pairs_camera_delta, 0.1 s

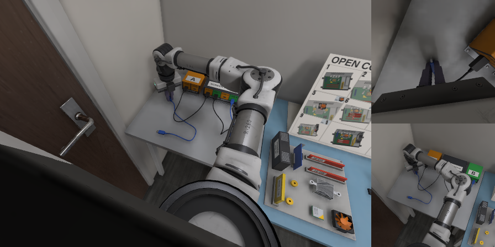R -77 -124 779, 1 58 82, 89 -37 25, 8. Camera 572, 0 -58 -81

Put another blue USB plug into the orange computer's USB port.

position x=-3 y=+2 z=-3 rotation rx=+0.0 ry=+0.0 rz=+0.1 grip=-8
